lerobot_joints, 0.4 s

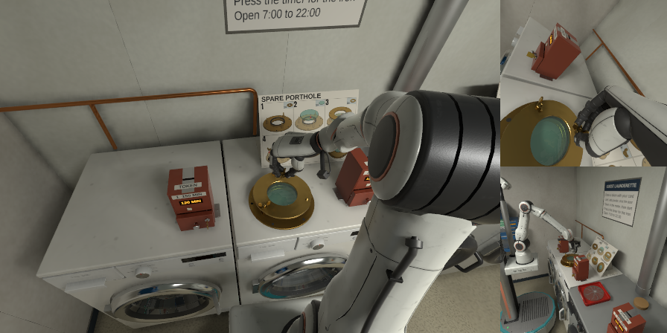R joints 20 9 120 43 56 -135, 574 -26 973, 19 -1 -98, 53 84 9, 8, tips 21 48 176, 35 79 178, 8 76 177, -14 61 80, -31 59 72. Torso joints 519. Base. Head -6 46. Camera 22 148 1587, 69 -7 -72, -10 -99 0
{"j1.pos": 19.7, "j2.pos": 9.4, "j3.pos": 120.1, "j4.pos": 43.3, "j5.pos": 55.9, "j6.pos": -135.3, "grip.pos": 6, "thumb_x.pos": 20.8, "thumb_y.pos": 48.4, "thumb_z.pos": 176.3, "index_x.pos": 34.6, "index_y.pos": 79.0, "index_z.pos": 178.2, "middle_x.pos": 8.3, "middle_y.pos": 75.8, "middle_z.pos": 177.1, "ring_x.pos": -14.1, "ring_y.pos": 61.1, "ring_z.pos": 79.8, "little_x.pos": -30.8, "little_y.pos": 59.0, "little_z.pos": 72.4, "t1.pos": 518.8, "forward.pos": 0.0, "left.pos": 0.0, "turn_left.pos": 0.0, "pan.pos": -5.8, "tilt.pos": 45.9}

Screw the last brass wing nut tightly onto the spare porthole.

{"j1.pos": 28.7, "j2.pos": 12.6, "j3.pos": 114.9, "j4.pos": 23.9, "j5.pos": 70.5, "j6.pos": -134.3, "grip.pos": 0, "thumb_x.pos": 22.9, "thumb_y.pos": 61.1, "thumb_z.pos": 172.5, "index_x.pos": 32.3, "index_y.pos": 70.1, "index_z.pos": 175.2, "middle_x.pos": 8.1, "middle_y.pos": 72.3, "middle_z.pos": 175.4, "ring_x.pos": -14.3, "ring_y.pos": 61.5, "ring_z.pos": 79.5, "little_x.pos": -30.0, "little_y.pos": 58.7, "little_z.pos": 73.0, "t1.pos": 518.8, "forward.pos": -0.1, "left.pos": -0.2, "turn_left.pos": 0.0, "pan.pos": -5.8, "tilt.pos": 45.9}
